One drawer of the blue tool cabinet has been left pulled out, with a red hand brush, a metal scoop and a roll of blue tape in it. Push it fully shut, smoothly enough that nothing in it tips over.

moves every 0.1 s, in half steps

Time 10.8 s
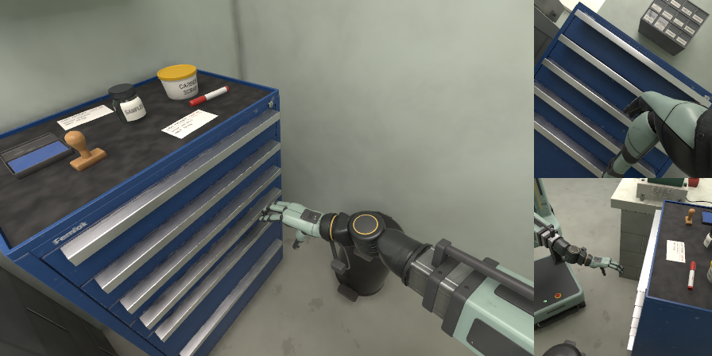C543 R502640349454584528428446544096t515488623i521605624m504606625r487607621e561606305

hold
hold
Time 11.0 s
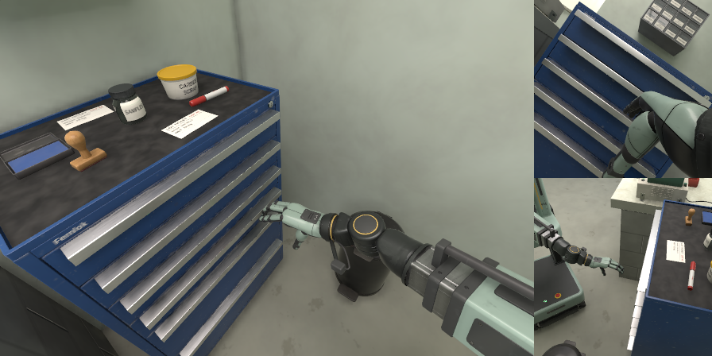C543 R502640349454584528428446544096t515488623i521605624m504606625r487607621e561606305

hold
hold
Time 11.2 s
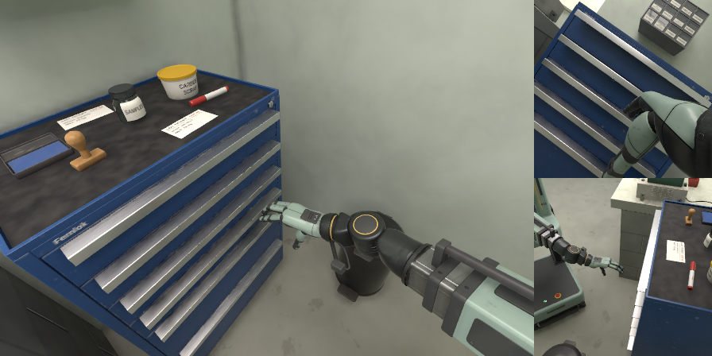C543 R502640349454584528428446544096t515488623i521605624m504606625r487607621e561606305

done
